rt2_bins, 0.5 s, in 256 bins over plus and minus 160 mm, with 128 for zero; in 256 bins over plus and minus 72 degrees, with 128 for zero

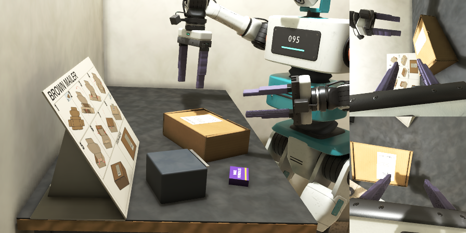R 485 -112 1028, 4 0 -100, 0 -100 0, 100. L 442 128 1010, 67 -72 -19, -27 0 -96, 56. Camera 1147 878 1282, -50 -81 -30, -86 51 4

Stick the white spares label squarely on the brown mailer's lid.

0 130 119 134 128 128 128 56 128 128 129 128 128 128 144
